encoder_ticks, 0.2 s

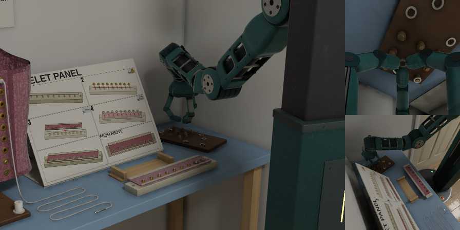R joints -9 39 63 -36 -86 -116, 618 20 800, 0 0 -100, -53 85 0, 10, tips 0 -13 137, 12 7 137, -11 7 137. Torso joints 617. Base. Camera -1028 729 1391, 88 -36 -30, -37 -93 3
1944,2495,2768,1634,1075,733,10,0,-13,137,12,7,137,-11,7,137,617,0,0,2048

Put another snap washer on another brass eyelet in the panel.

1912,2392,2992,1640,987,649,0,0,-7,133,4,2,130,-3,2,130,617,0,0,2048
